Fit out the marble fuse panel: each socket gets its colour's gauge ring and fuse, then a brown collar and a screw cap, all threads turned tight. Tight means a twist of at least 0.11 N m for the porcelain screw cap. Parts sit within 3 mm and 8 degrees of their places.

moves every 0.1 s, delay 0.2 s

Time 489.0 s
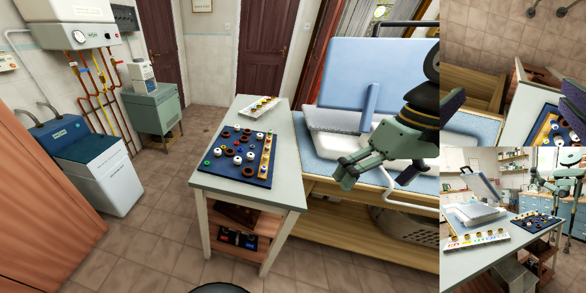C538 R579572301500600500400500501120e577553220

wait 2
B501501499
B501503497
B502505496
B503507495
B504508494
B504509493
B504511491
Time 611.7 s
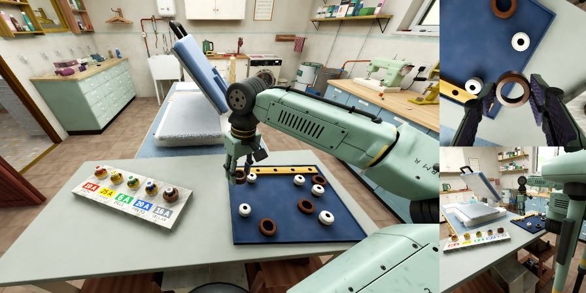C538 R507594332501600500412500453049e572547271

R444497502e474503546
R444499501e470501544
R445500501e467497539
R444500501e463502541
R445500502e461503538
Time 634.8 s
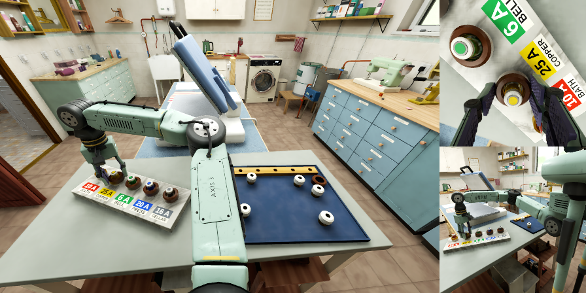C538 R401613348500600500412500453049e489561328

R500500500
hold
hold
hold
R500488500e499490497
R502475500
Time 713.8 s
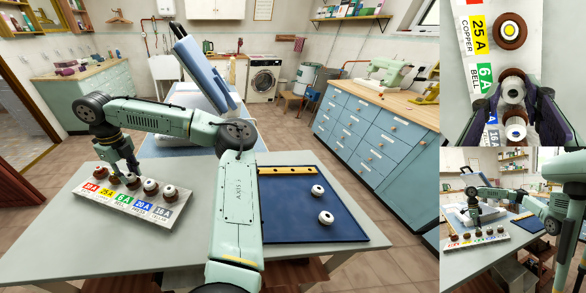C538 R419605342500600500564500577034e507561327

R500501500500557500500e502484495
R500501500500557500500
R500501500500556500500e501484494
R500501500500557500500e501493497
R500501500500556500500e500500500
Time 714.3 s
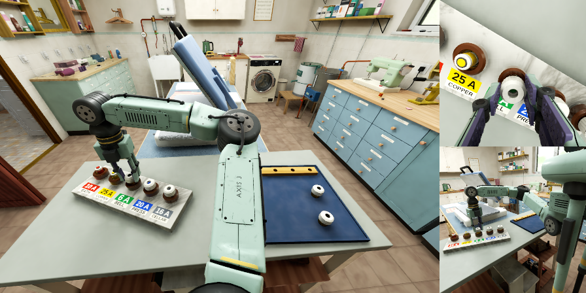C538 R419606342500600500599500485034e508553325

R500501500500557500500
R500501499500556500500e500505502
R500501499500556500500
R500501499500556500500e500501500
R500501499500557500500e500500500
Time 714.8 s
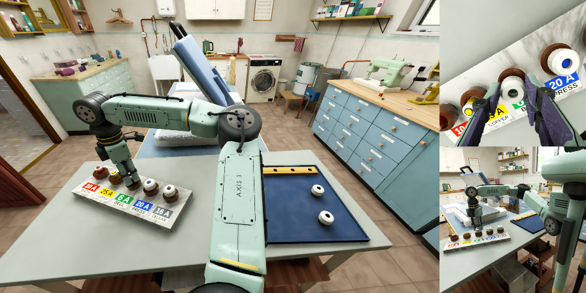C538 R420606342500600500549500413034e508554325

R500501499500556500500
R500501499500557500500e500502501
R500501499500556500500
R499501499500557500500
R499501499500557500500e499502501
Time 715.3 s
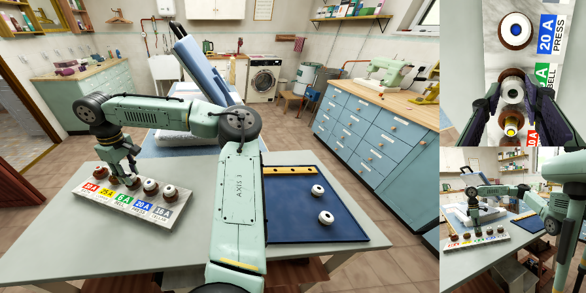C538 R420606342500600500450500413034e508553325

R499501499500556500500
R499501499500556500500e500503501
R499501500500557500500e501501500
R499501500500556500500
R499501500500556500500e500502501
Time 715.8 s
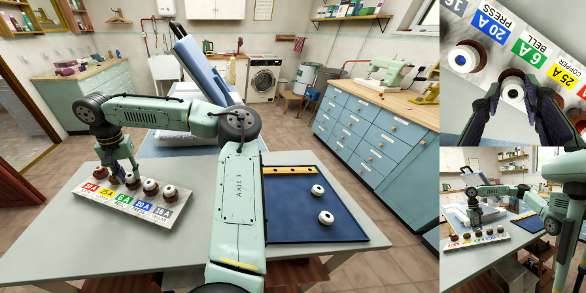C538 R420606342500600500400500498034e508553325

R499501500500557500500
R499501500500556500500
R499501500500557500500
R499501500500552500510e500486494
R499501500500534500509
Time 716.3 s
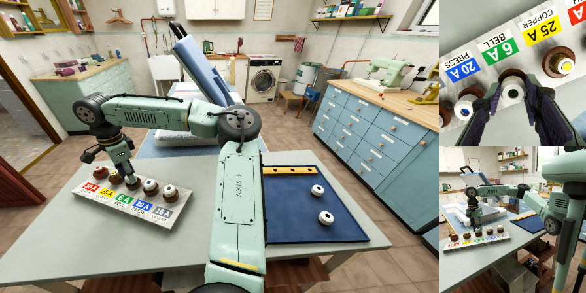C538 R419606342500600500446500584034e508551324

R500500500500513500500
hold
hold
hold
R500500500501477500500
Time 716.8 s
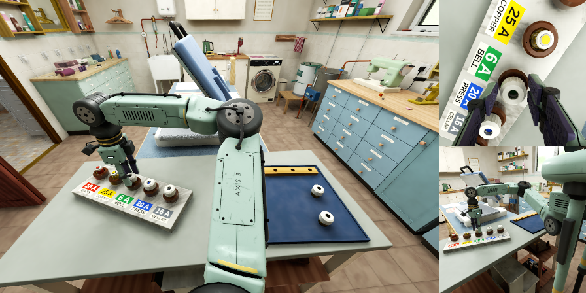C538 R419606341500600500483500599043e508548323

R500500500500455500500
R500500500500446500500e500515506
R500500500500446500500
R500500500500445500500e499514505
R500501500500444500500
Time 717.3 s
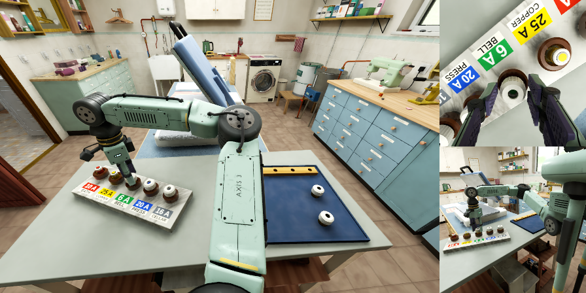C538 R419606341500600500424500565043e508554325

R500500501500444500500e498512504
R500500500500445500500
R500500500500444499500e498510503
R500501500500444500500
R500500500500445500500
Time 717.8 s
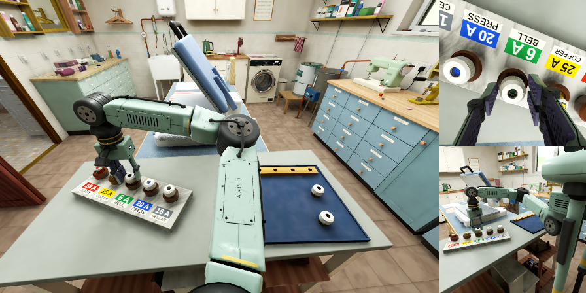C538 R420606342499600500402499479043e507561327

R500500500501445500500e498506502
R499500500501445500500e501492498
R500500500500445500500
R500500500500445499500e499505501
R500501500500445500500e500500500
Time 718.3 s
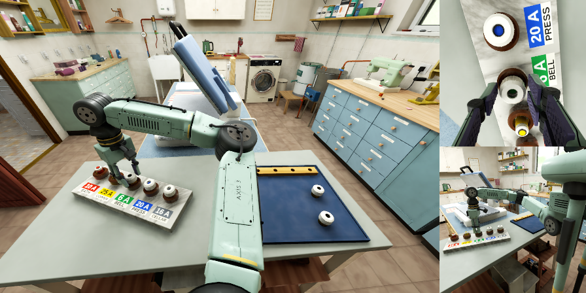C538 R419606342500600501465500406043e507563328

R500500500500445500500e501493498
R500499500500444500500
R500500500500444500500e498507502
R500501500500445500500e501496499
R500500500500444500500e501492498
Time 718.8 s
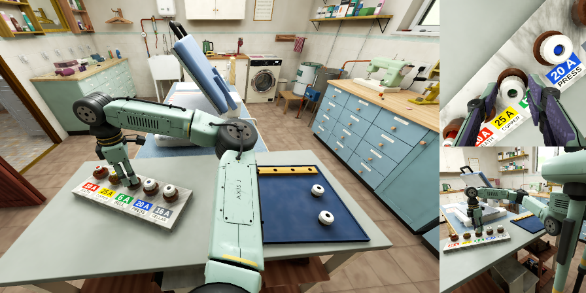C538 R419606342500600500567500426043e507564328

R500499500500444500500
R500500500500445500500e499507502
R500501500500444500500e501496499
R500500500500445500500e501496499
R500499500500444500500
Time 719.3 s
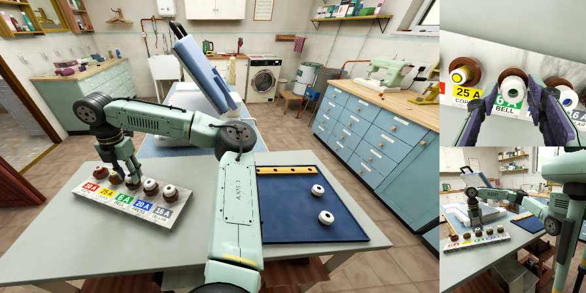C538 R419606341500600500600500507043e507563328

R500500500500444500500e500509502
R500501500500447500486
R500500500500462500500
R500500500500478500500
hold
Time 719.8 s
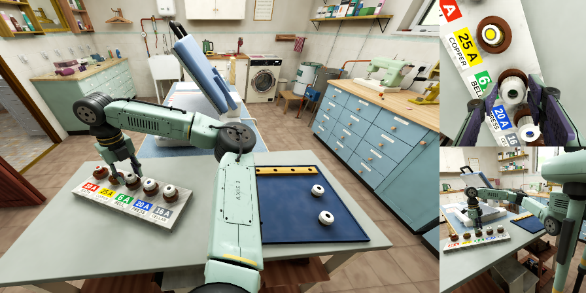C538 R419606342500600500547500588037e506567329

R500500500500498500500
R500500500500500500500
R500500500500500500494
R500500500500504500500
R500500500500523500500e503492498
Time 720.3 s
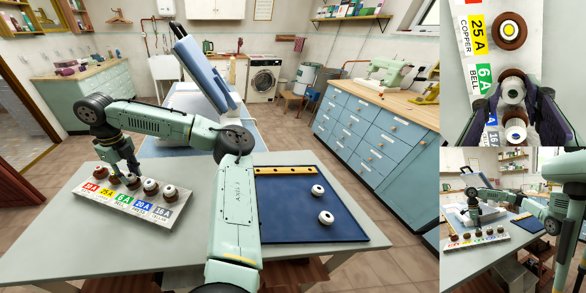C538 R419606342500600500540500592034e506568329

R500500500500544500500
R500500500500554500500e502488497
R500500500500555500500
R500500500500557500500e502488497
R500500499500557500500
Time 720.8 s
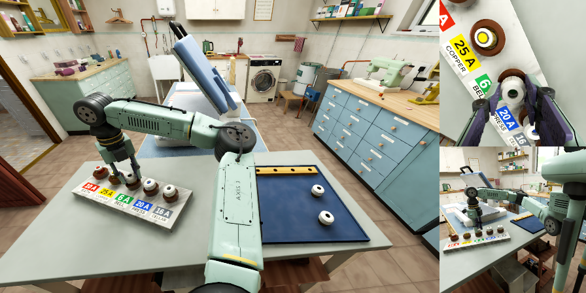C538 R419606342500600500591500542034e507563328

R500500499500558500500e502487496
R500500499500557500500
R500500499500557500500e501485495
R500500500500557500500
R500500499500557500500e501483494
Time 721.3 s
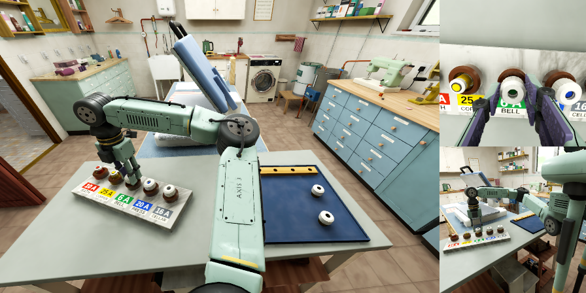C538 R420606342500600500588500453034e508557326

R500500499500556500500e500494498
R500500499500556500500
R499500500500557500500
R499500500500557500500e500503501
R499500500500557500500
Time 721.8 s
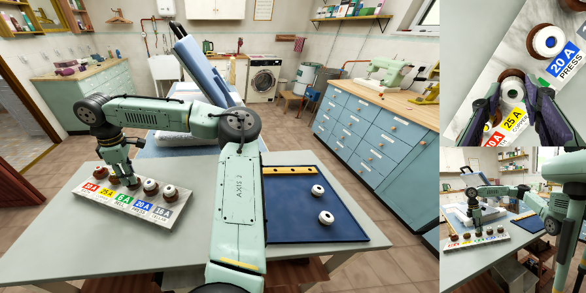C538 R420607342500600500495500400034e508552324

R499500500500556500500
R499500500500556500500e500502501
R499500500500556500500
R499500500500558500500e500503501
R499500500501557500500
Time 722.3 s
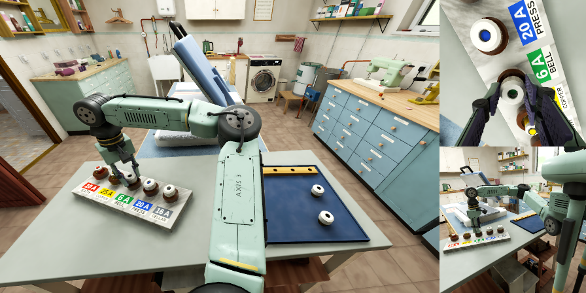C538 R420607342500600500417500444034e508553325

R499500500501556500500e500500500
R500500500500557500500e500505502
R500500500500557500500
R500500500500557500500e500501500
R500500500500557500500e501501500
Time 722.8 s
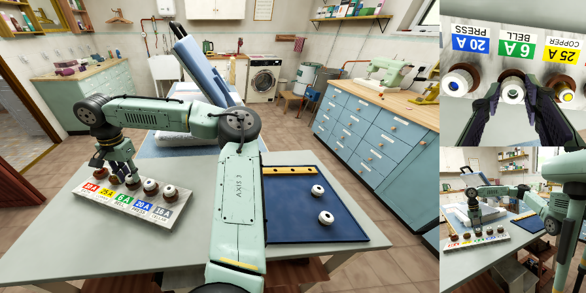C538 R420607341500600500409500542034e508554325

R500500500500556500500
R500500500500553500510
R500500500500535500509
R500500500500513500500
hold
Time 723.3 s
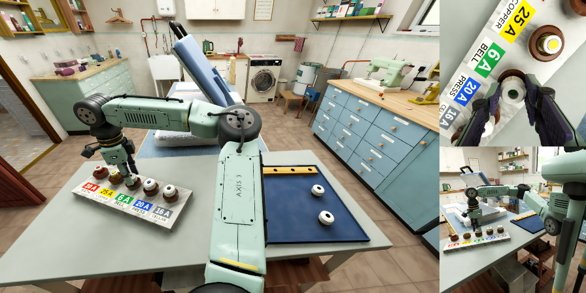C538 R420607341500600500485500599038e508552324

hold
hold
R500500500500477500500e500505502
R500500500500454500500
R500500500500445500500e500514505
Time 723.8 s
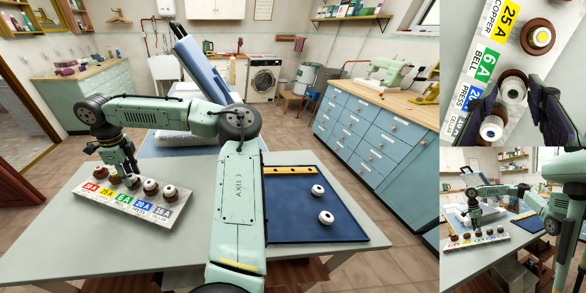C538 R420607341500600500469500595043e508552324

R500500500500444500500
R500500500500443500500e499512504
R500500500500443500500
R500500500500444500500
R499501500500444500500e497513504
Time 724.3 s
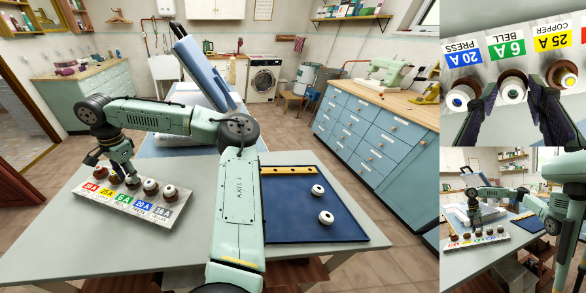C538 R420607341500600500403500523043e508559327

R500501500501445500500
R500500500501445500500e498508502
R500500500500444499500e500496499
R500500500500443499500e500492498
R500499500500444500500
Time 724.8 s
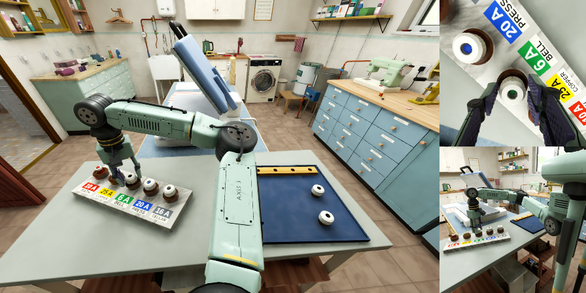C538 R419607342500600500429500430043e507564328

R500500500500444500500e500505501
R500500500500443500500e501496499
R500500500500443500500e500495499
R500500500500444500500
R500501500500445500500e499503501
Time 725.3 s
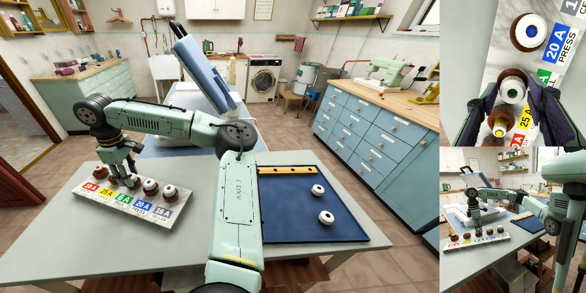C538 R420607342500600500523500403043e507563328

R500501500500445500500e500495499
R500499500500443500500
R500500500500444500500e499505501
R500501500500444500500e500496499
R500499500500444500500e500495499
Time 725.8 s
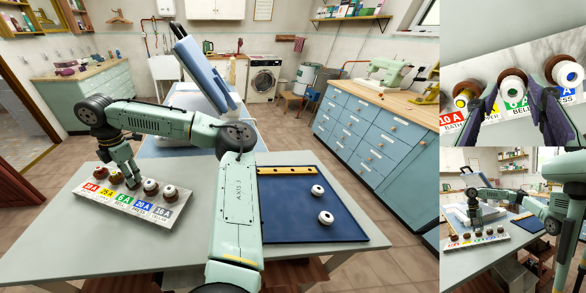C538 R419607341500600500591500459043e507565328

R500499500500444500500e499503501
R500501500500445500500e499505501
R500501500500445500500e500496499
R500499500500443500500e501496499
R500499500500446500486
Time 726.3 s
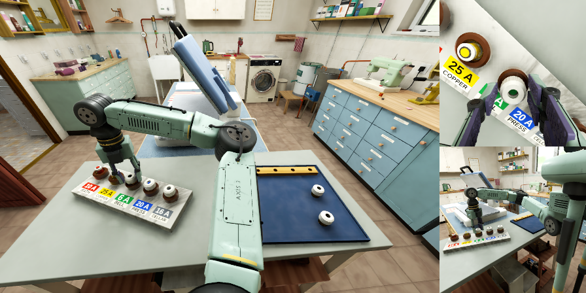C538 R419607341500600500584500555043e507564328

R500501500500461500500
R500501500500477500500e499504501
hold
R500499500500498500500
hold
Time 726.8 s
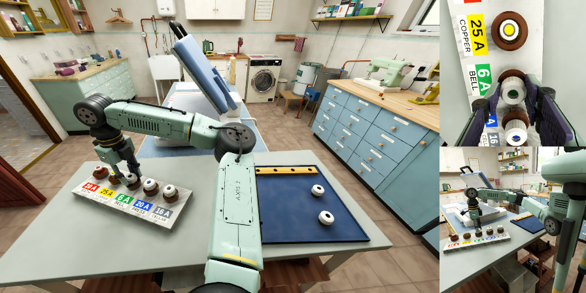C538 R419607342500600500538500592035e507566328

R500499500500500500494
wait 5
R501498500
hold
hold
R500498500500522500500
R500498500500544500500e503489497
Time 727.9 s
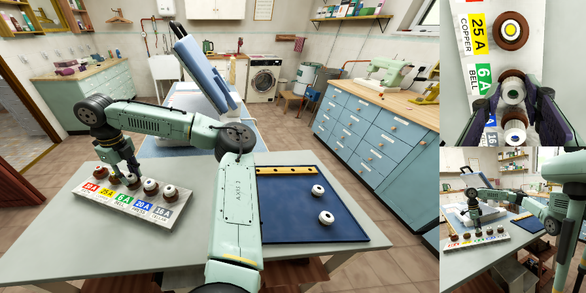C538 R419607341500600500541500591034e507566328

R500498500500553500500
R501498500500555500500e502486496
R501498499500556500500
R501498499500555500500e502486496
R500498499500554500500
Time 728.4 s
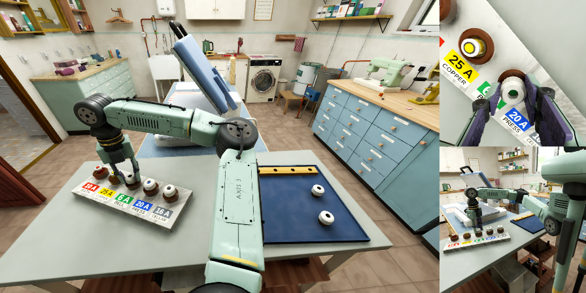C538 R420607342500600500596500528034e508560327

R500498499500554500500e501485495
R500498499500554500500
R500498499500555500500
R500498499500555500500e500498499
R500498499500554500500
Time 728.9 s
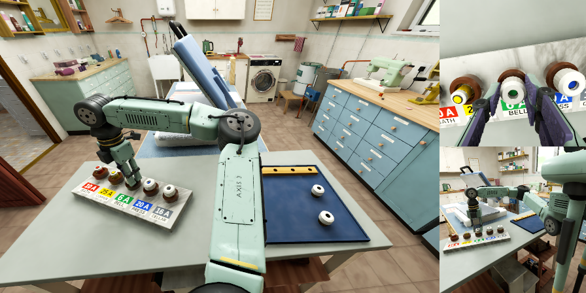C538 R420607342500600500569500428034e508554325

R500498499500554500500
R500498499500555500500e500499500
R500498499500555500500
R499498499500554500500e499501501
R499498499500554500500e499502501
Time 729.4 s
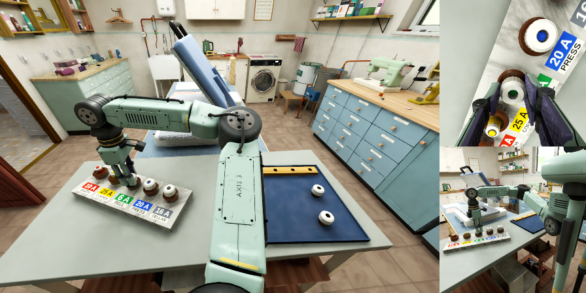C538 R420607341500600500487500401034e508553324

R499498499500556500500
R499498499500555500500e500501500
R499498500500554500500
R499498500500554500500e499498499
R499498500501554500500e500503501
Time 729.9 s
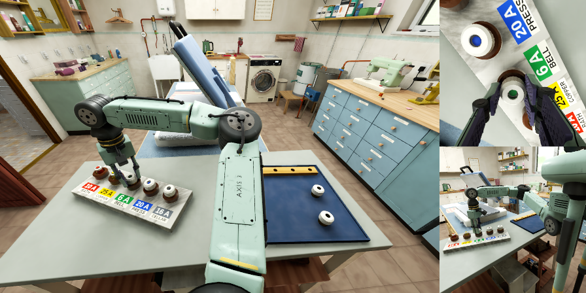C538 R420608341500600500406500465034e508554325

R499498500501554500500
R499498500500555500500
R499498500500555500500e499499500
R500498500500554500500
R500498500500548500500
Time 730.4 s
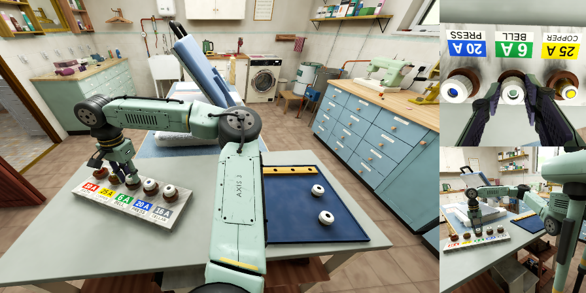C538 R420608341500600500413500550034e508554325

R500498500500542500500
R500498500500532500500
R500499500500524500500e500491496
R500499500500514500500
hold
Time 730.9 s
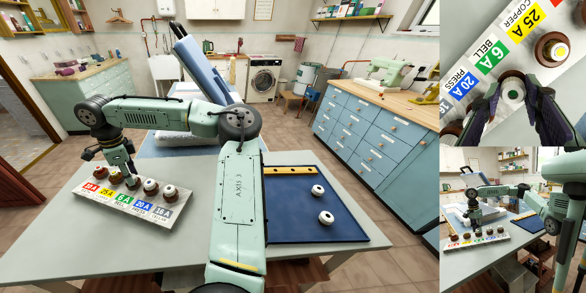C538 R419608341500600500462500592035e508551323

hold
R501499500500503500511
hold
hold
hold
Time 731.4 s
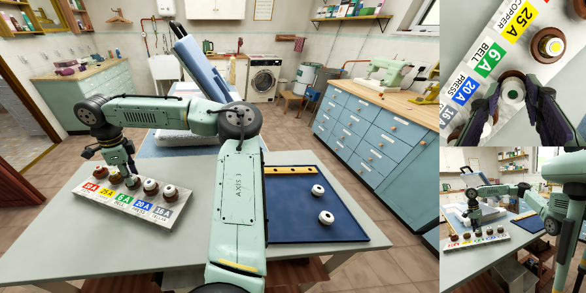C538 R419607341500600500467500594042e508550323

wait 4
R500501500
hold
hold
hold
R500488500e499502501
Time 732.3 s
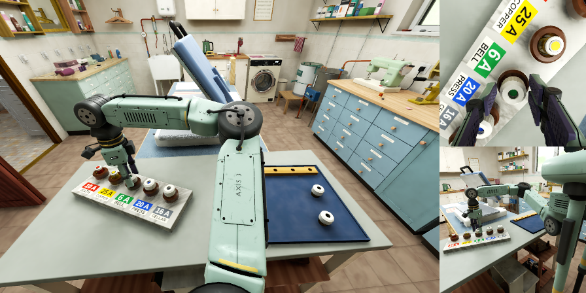C538 R419608341500600500467500595046e508550323

R501474500e498503502
R504461499
R511457498500499500504
R529466495500493500500
R546483491500487500500
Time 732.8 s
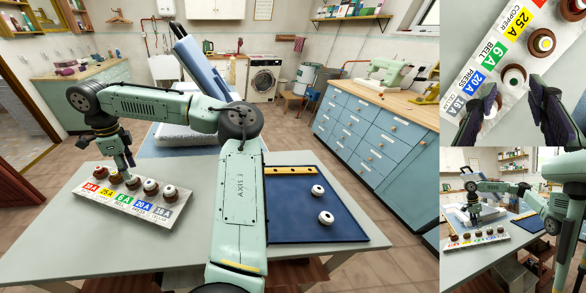C538 R422593341500600500467500594046e509548322

R556495490500480499500e552506489
R556499489500475499500e551511487
R557501489499473499500e551516486
R557501489499473499500e550520484
R558501489499473499500e549513477
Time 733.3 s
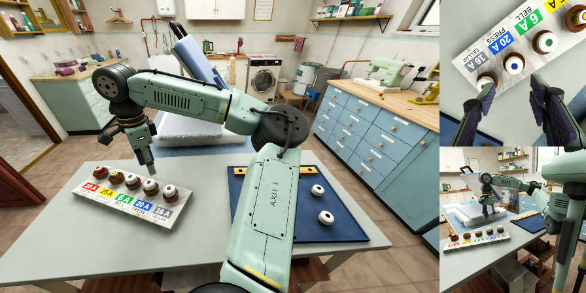C538 R448589335499600501436499577050e534551316

R557501488499472499500e549506469
R556500489500472499500e547499462
R556501489500473499500e545498457
R556501489499473499500e542494451
R558501488499473499500e539498449
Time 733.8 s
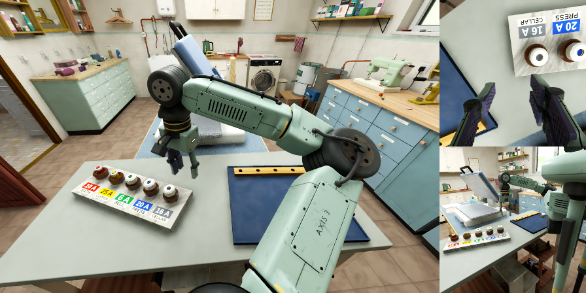C538 R480589328500600501406499533050e558555298

R557500489499473499500e534499448
R557500489499473500500e530500445
R557500489500473499500e526502445
R556500489500473499500e520500445
R556501489500473499500e515496443
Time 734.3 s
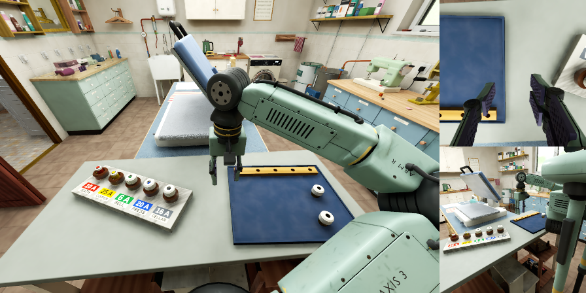C538 R507589323499600501401499489050e576555269

R557500489500472499500e512500446
R557500489500472499500e507500450
R557501490499473499500e504499452
R557502489499473499500e501499456
R555503489500473500500e498497459
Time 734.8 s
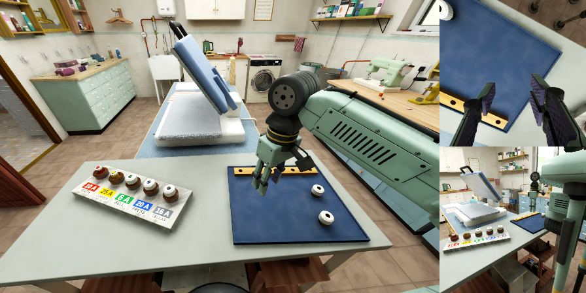C538 R537589316500600500417500444050e581555242

R555506490500473500500e498501465
R555510490500473499500e498504471
R552517490500473499500e499508475
R549523491500473499500e498505477
R540531493500472499500e501513483
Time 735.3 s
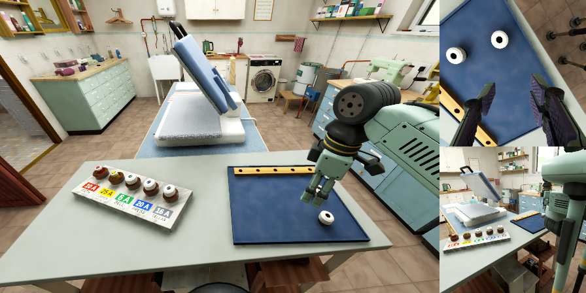C538 R568595309499600500458499409050e580557224

R527535496501474499500e504522490
R513532499501480499500e505523495
R504524500500488499500e503515497
R500513500500494499500e502509500
R500505500e501504501
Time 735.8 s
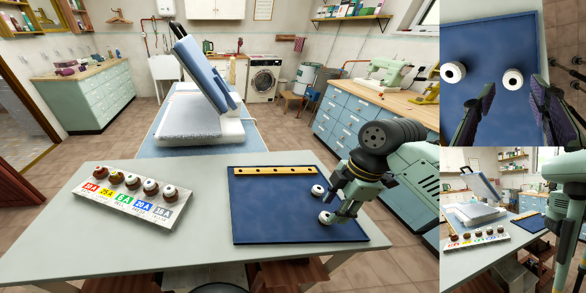C538 R578609307500600500490500400050e581565219

R500500500500500500500
hold
R500501500
R500506500
R500512500
R500514500
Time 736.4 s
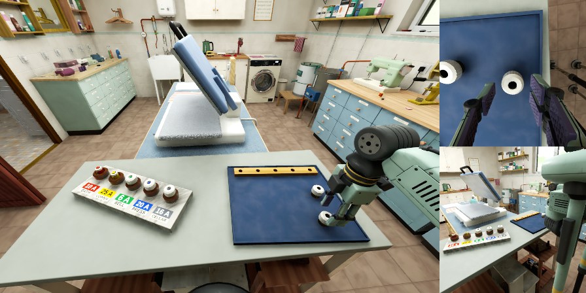C538 R578611307500600500492500400050e581567219

R500512500500500500479
R500509500
R500505500
hold
hold
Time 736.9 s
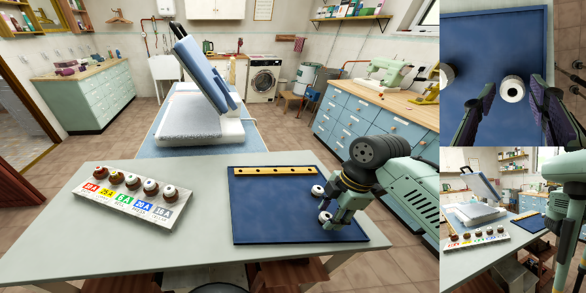C538 R578617307500600500492500400039e582570218

hold
hold
R500500500500500500494
hold
hold
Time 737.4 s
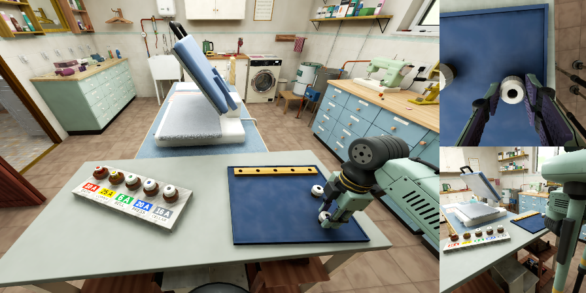C538 R578617307500600500492500400034e582570218

R499488500e498490499
R497475501500499500500
R487464503500494500500e495472505
R475460505500488500500e492463507
R463462508500482500500e493467513
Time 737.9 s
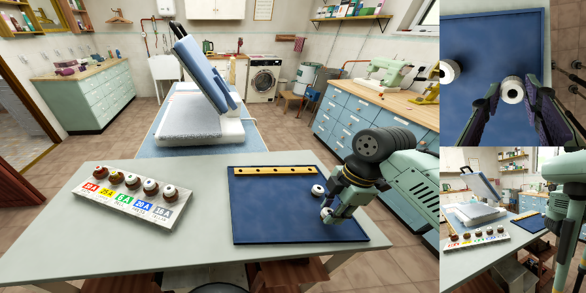C538 R576608308500600500495500400034e581564219

R455470510500478500500e498482519
R449480511500476500500e501491525
R447486511500476501500e501492528
R445491511500476501500e500493532
R446494512500476501500e500495535
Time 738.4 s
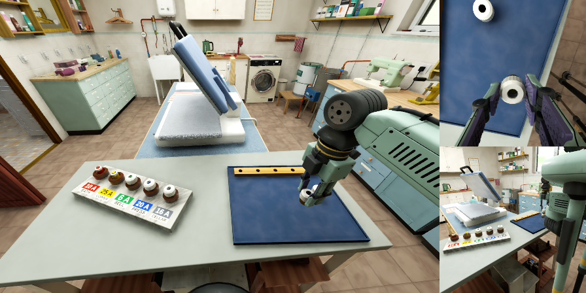C538 R552594313501600500533500406034e579553229

R446497512500476501500e498495539
R445497512500476501500e497497544
R445499511500476500500e496502549
R445500512500476500500e493502551
R446500512500477501500e488497549
